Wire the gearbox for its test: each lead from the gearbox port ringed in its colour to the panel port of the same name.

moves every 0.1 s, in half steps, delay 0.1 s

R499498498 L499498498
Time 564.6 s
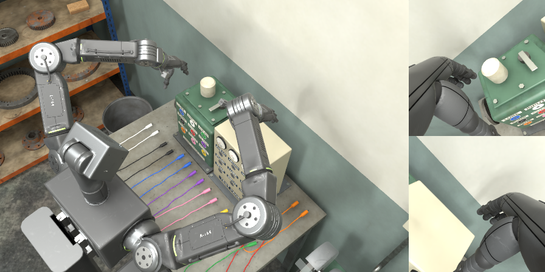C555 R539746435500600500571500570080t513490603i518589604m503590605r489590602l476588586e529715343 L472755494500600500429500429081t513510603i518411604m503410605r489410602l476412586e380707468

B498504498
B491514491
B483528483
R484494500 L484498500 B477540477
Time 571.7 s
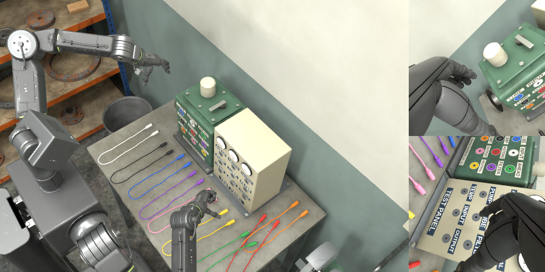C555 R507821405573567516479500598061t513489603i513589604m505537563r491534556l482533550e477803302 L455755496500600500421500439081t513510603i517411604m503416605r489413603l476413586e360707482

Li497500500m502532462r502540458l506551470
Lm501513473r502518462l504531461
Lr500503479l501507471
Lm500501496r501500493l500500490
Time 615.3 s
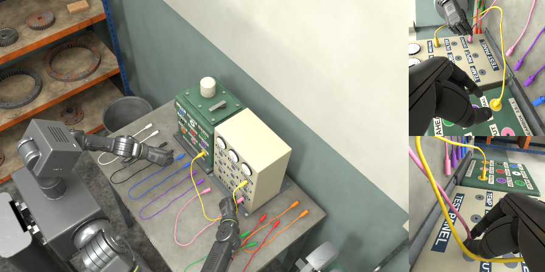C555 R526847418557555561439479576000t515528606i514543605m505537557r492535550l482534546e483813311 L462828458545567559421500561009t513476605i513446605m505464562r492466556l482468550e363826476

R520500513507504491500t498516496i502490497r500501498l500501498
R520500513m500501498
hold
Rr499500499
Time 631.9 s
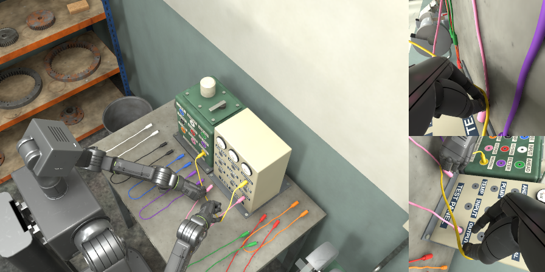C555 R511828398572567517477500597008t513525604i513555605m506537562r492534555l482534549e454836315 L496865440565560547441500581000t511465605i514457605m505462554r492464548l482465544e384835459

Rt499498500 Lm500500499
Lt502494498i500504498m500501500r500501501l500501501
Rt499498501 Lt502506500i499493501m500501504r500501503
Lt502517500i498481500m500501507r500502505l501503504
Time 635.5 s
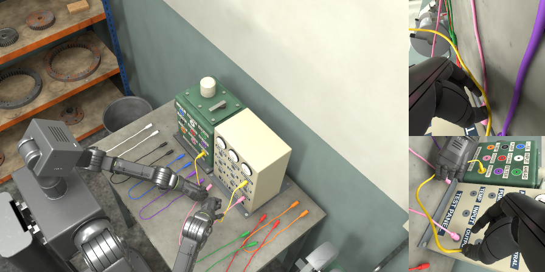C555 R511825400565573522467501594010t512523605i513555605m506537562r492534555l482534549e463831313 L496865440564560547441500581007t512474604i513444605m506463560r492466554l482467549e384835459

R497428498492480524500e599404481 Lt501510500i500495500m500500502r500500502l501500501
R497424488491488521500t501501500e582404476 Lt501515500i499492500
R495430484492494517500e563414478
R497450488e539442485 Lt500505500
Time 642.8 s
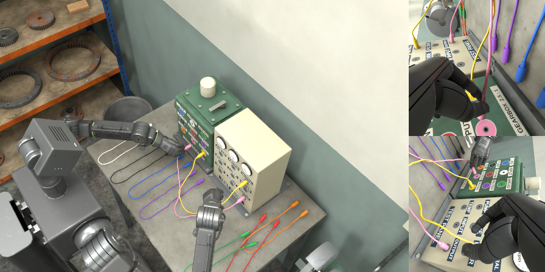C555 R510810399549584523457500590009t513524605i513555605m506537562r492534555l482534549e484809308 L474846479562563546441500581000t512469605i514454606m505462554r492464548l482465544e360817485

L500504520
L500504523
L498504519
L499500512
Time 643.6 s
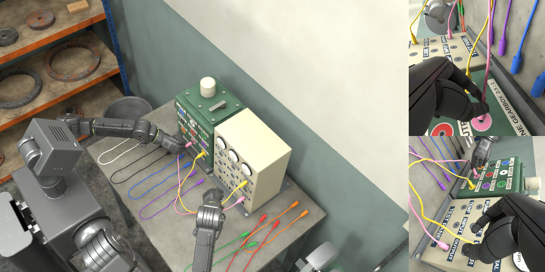C555 R510810399549584523457500590009t513524605i513555605m506537562r492534555l482534549e484809308 L474847483562563546441500581000t512469605i514454606m505462554r492464548l482465544e361815486

L505500504
L505498504
L505498504501500498500
L507496508505500494500
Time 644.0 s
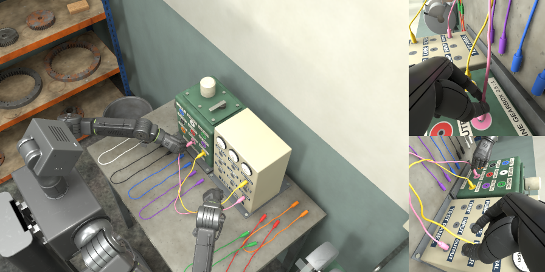C555 R510810399549584523457500590009t513524605i513555605m506537562r492534555l482534549e484809308 L475847484562563546441500581000t513469605i514454606m505462554r492464548l482465544e361815486

L508496509509500489500
L509498512511500486500
R500500500 L512500514512500484500
L513504515512500484500
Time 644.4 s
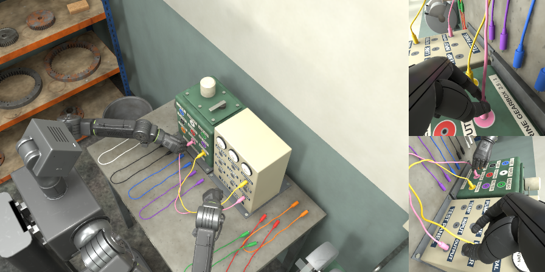C555 R510810399549584523457500590009t513524605i513555605m506537562r492534555l482534549e484809308 L476846484566558548441500581000t515469605i514454606m505462554r492464548l482465544e361816486

L516504518511498486500
L515502517509498489500
hold
hold
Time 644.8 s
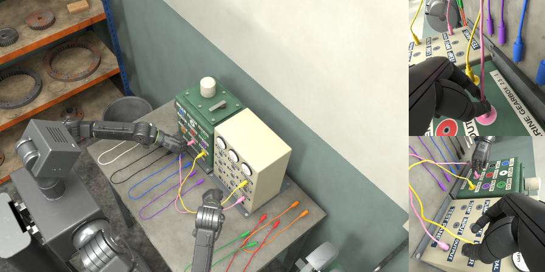C555 R510810399549584524457500590009t513524605i513555605m506537562r492534555l482534549e484809308 L477846485569551551441500581000t515469605i514454606m505462554r492464548l482465544e361817484

hold
L504500508
L500500503
L494500498
L492500494
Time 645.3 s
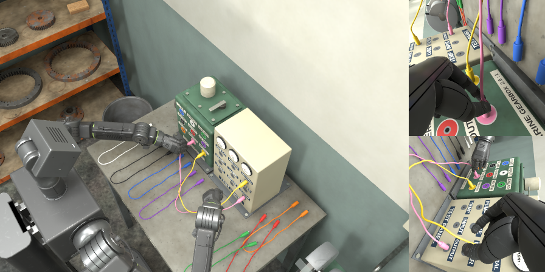C555 R510810399549584523457500590009t513524605i513555605m506537562r492534555l482534549e484809308 L477846485570550552441500580000t515469605i514454606m505462554r492464548l482465544e360818484

L492498494
hold
Lt500490497i501508497
Lt500491497m500500501
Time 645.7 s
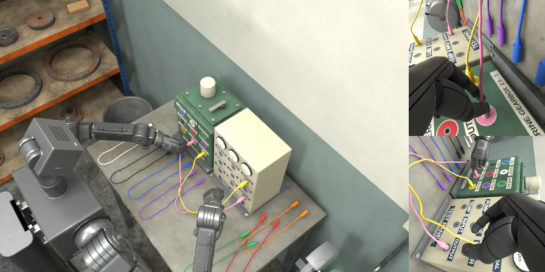C555 R511810400549584523457500590009t513524605i513555605m506537562r492534555l482534549e484809308 L477846485570550552440500580000t513469605i514454606m505462554r492464548l482465544e359819483

L495498496
Lt500490497i501509497
Lt501491497i501508497m500501501r500501501l500500501
Lt500498499i500502499m500500502r500501503l500500502
Lt500504499i499494499m500502504l501502504
Lt500507500i499492500m500502505r500501506l501503504
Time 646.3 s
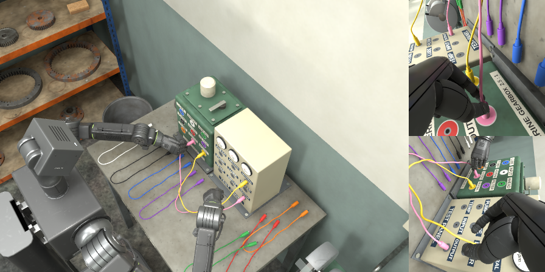C555 R510810399549584523457500590009t513524605i513555605m506537562r492534555l482534549e484809308 L476847485570549552440500580000t512470605i513453606m505463556r492465550l482465545e359819483

Lt500507500i499491500m500501504r500501504l500501504
Lt500504500i499495500r500501504
Li500499500m500500502l500500501
Lm500500502
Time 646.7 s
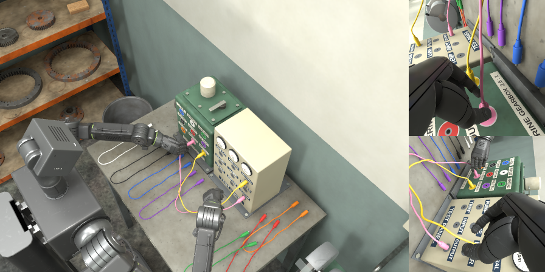C555 R510810399549584523457500590009t513524605i513555605m506537562r492534555l482534549e484809308 L476846484570549552440500580009t512476604i513445605m505464561r492466555l482467550e359819483

Lm500499501
Lm500499501
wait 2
R485514513502496497500e500498497 L481488488
R472530529505494494500e498502496 L463474476
R453554550510488487500e488522506 L440458466498496503500
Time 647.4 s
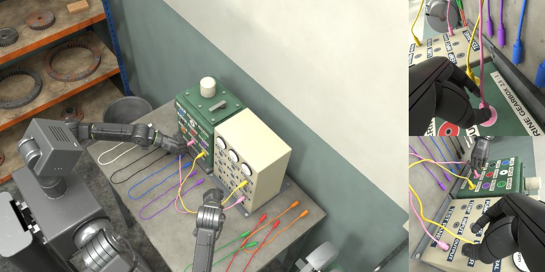C555 R510810400549584524457500590009t513524605i513555605m506537562r492534555l482534549e484809308 L476846484570549552440500580009t512476604i513445605m505463563r492466556l482468550e358819483

R440572564512484484500e476548522 L423448465494490505500
R428584576512482481500e463566535 L414442481491480508500
R424588581513480480500e454574543 L411442497486472512500
R425590583513480480500 L413446514483466515500
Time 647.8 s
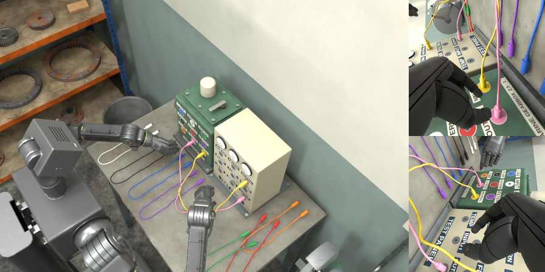C555 R502821410554578532450499587009t513524605i513555605m506537562r492534555l482534549e481815310 L465839479566553554437500578009t512476604i513445605m505463563r492466556l482468550e349819482

R425592583516480479500 L417450519482462516500
R425592583516480479500 L427456519485466516500
R427594580513482480500 L439462516487470513500e473484502
R436596572512484481500 L461474510e484492501
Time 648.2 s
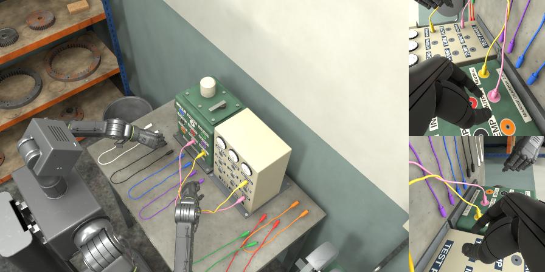C555 R491836424558569544441499580009t513524605i513555605m506537562r492534555l482534549e473826317 L451831482550563559423501564009t512476604i513445605m505463563r492466556l482468550e340815481

R449602562509486485500
R473604545507490491500 L492494501499496502500
R494600533
R510576539
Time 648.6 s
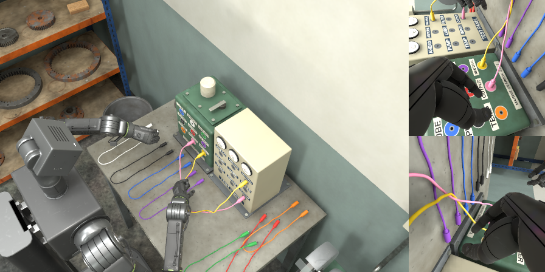C555 R482852436560561552434500575009t513524605i513555605m506537562r492534555l482534549e465834323 L446828484543567561418500558009t512476604i513445605m505463563r492466556l482468550e338814481

R519548548
R520522559
R520508556
R512500540
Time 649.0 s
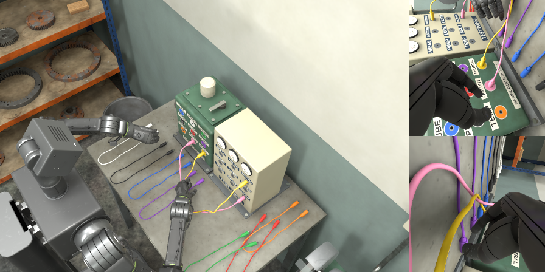C555 R485862443560560553434500575009t513524605i513555605m506537562r492534555l482534549e465835330 L446828484543567561418500557009t512476604i513445605m505463563r492466556l482468550e338814481

R507498521
hold
hold
hold
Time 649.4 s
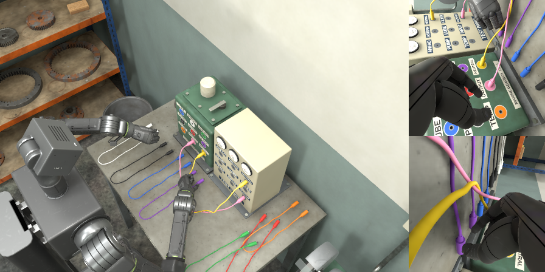C555 R486862448560560553434500575009t513524605i513555605m506537562r492534555l482534549e466835336 L446828484543567561418500557009t512476604i513445605m505463563r492466556l482468550e338814481

hold
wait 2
R501498496
hold
R501500496
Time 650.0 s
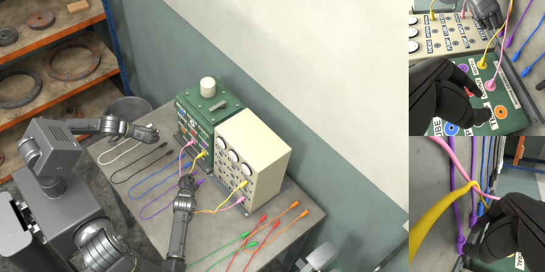C555 R486862448560560553434500575009t513524605i513555605m506537562r492534555l482534549e466835336 L446828484543567561418500557009t512476604i513445605m505463563r492466556l482468550e338814481

hold
hold
hold
R503512500500498500500
R506522499500496500500
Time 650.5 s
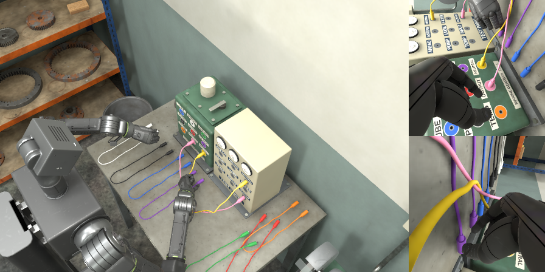C555 R487862448560560553434500575009t513524605i513555605m506537562r492534555l482534549e466835335 L446828484543567561418500557009t512476604i513445605m505463563r492466556l482468550e338814481

R506524499
R504516498
hold
hold
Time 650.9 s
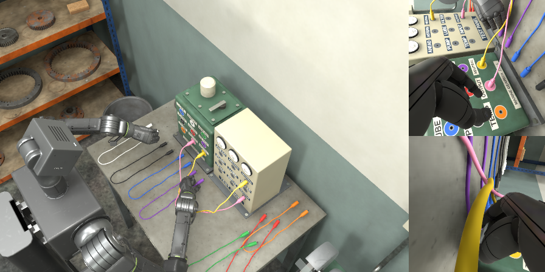C555 R488866448559560554432500574009t513524605i513555605m506537562r492534555l482534549e467835336 L446828484543567561418500557009t512476604i513445605m505463563r492466556l482468550e338814481

R498500499
Rt500503500i500497500l501499501
Rt500505500i500495500
Rt499505500i500495500
Rt500505500i501494500
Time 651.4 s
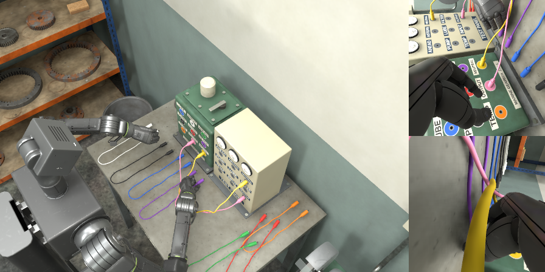C555 R487866449559560554432500574004t513527605i513552606m506537562r492534556l482533550e468835336 L446828484543567561418500557009t512476604i513445605m505463563r492466556l482468550e338814481

Rt500505500i501494500
Rt500505500i501494500
Rt500503499i500496499
Rt501507497i501492496m500500498r500500498l500500498
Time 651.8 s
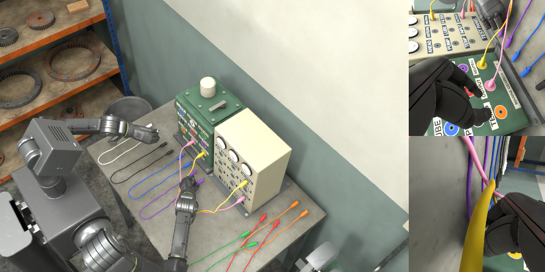C555 R487866449559560554432500574000t512531605i514548607m506537562r492534556l483533550e467835336 L446828484543567561418500557009t512476604i513445605m505463563r492466556l482468550e338814481

Rt501509496i501491496m500500497
Rt501511497i501491497r500500497
R500496497m500500497l501500498
R495486491i502490497r500500498
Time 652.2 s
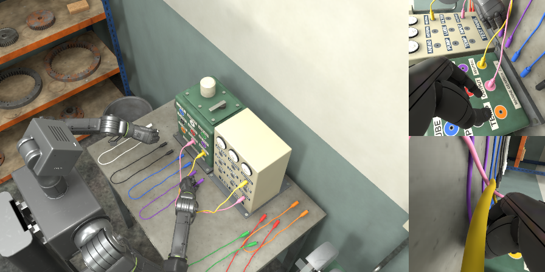C555 R487866449559560554432500574000t512532604i513547606m506537560r492534553l482533548e467835336 L446828484543567561418500557009t512476604i513445605m505463563r492466556l482468550e338814481

R492476481m500500497r500500498l500500498e492502484
R488476460
R486480443m500500497r500500498l500500498
R484488429
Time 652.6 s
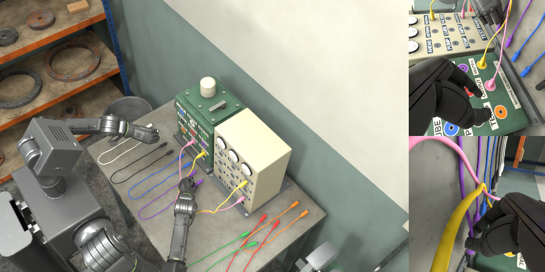C555 R486863445559560554432500574000t512532605i514547606m506537556r492534551l482533546e467835333 L446828484543567561418500557009t512476604i513445605m505463563r492466556l482468550e337814481

R483488424m500500498r500500498l500501498
R483476428
R479460436
R481448452m500501499r500501499l500501499
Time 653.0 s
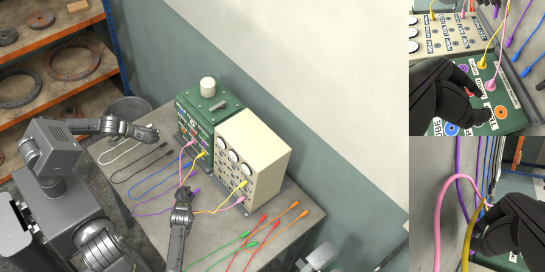C555 R483860433559560554432500574000t512532605i514547606m506537554r492534549l482534544e465833321 L446828484543567561418500557009t512476604i513445605m505463563r492466556l482468550e337814481

R483448469
R489462484
hold
R497490498r499501499
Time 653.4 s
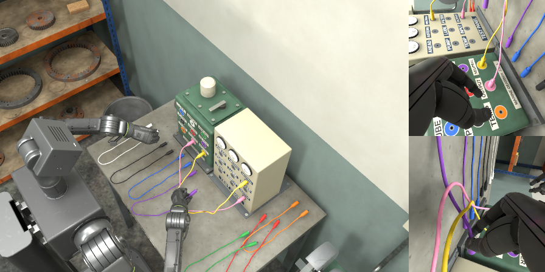C555 R481853428559560554432500574000t512532605i514547606m506538553r492535548l482534543e465831315 L446828484543567561418500557009t512476604i513445605m505463563r492466556l482468550e338814481

hold
hold
hold
R513482490502502501500
R529462482505502504500
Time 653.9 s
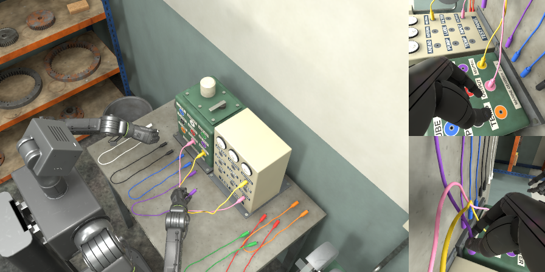C555 R481852428559560554432500574000t512532605i514547606m506538553r491535547l482535543e465830315 L446828484543567561418500557009t512476604i513445605m505463563r492466556l482468550e338814481

R552436469511504506500
R569416460515506509500e546444454
R580404453517508511500e548430448
R584398451517508511500e549420447
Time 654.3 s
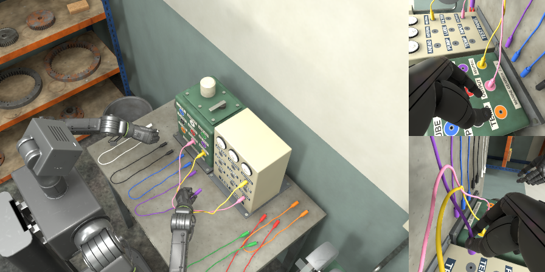C555 R488844424558560556434495575000t512532605i514547606m506538553r491535547l482535543e470825311 L446828484543567561418500557009t512476604i513445605m505463563r492466556l482468550e338814481

R587400454517506511500e549412450
R590412459517506511500
R594450474514506508500
R594490490
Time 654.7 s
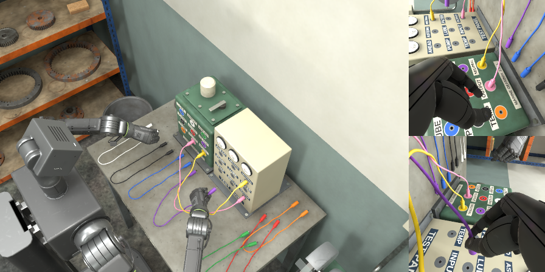C555 R502828417556558559437483576000t512532605i514547606m506538553r491535547l482535543e478811302 L446828483543567561418500557009t512476604i513445605m505463563r492466556l482468550e337814481

R588520500
R579530503
R566528500
R552522498
